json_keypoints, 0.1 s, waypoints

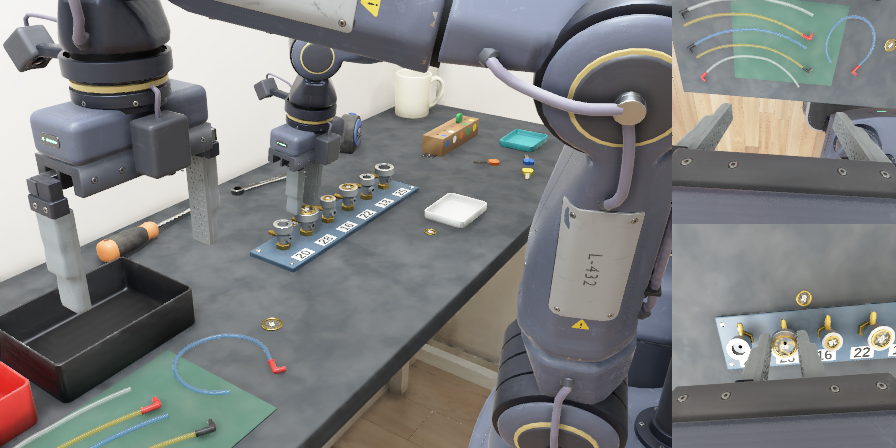R 505 15 59, 12 0 -99, 0 -100 0, 27. L 315 436 220, 0 0 -100, 0 -100 0, 110. Camera -53 708 465, 52 -73 -45, -81 -58 0
{"right": {"points": [490.4, 14.6, 178.2, 504.8, 38.2, 59.1, 504.8, -9.0, 59.1]}, "left": {"points": [315.3, 436.7, 340.4, 315.1, 371.5, 220.5, 315.2, 501.5, 220.3]}}

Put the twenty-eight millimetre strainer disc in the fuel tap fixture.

{"right": {"points": [490.6, 14.6, 177.6, 504.5, 42.9, 58.3, 504.5, -14.3, 58.4]}, "left": {"points": [315.5, 436.2, 340.2, 315.3, 371.1, 220.3, 315.5, 501.1, 220.2]}}
